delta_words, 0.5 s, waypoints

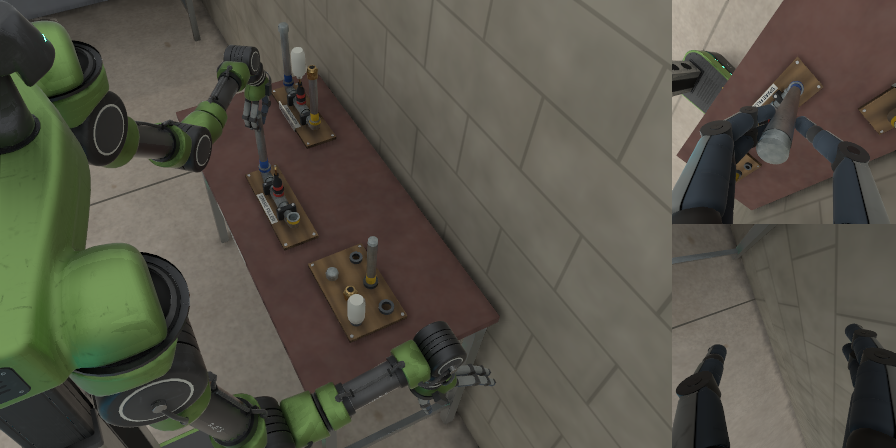R 233 1182 507, 54 83 14, 79 -56 24, 126, tips 0 -75 146, 12 74 147, -12 74 147. L -240 1144 1310, -8 98 -16, 42 18 89, 21, tips 0 20 146, 12 -18 147, -12 -18 147. Base. Camera 2129, -1 78 63, 100 1 0

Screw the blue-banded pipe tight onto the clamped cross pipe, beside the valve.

R right 0i500500500m500500500 L down 1 near 1 cw 33 close 19t500478490i500516494m500516494 B500500500
